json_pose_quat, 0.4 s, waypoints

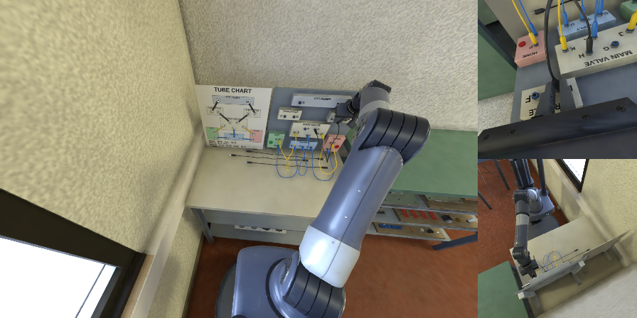R 718 -245 1031, 52 0 -86, -2 100 -1, 11. Camera 20 161 1486, 66 7 -75, 11 -99 0
{"arm": {"position": [0.718, -0.245, 1.031], "rotation": [0.268, -0.008, 0.963, -0.001], "gripper": 0.011}}

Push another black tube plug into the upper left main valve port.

{"arm": {"position": [0.715, -0.245, 1.031], "rotation": [0.267, -0.008, 0.964, -0.001], "gripper": 0.025}}
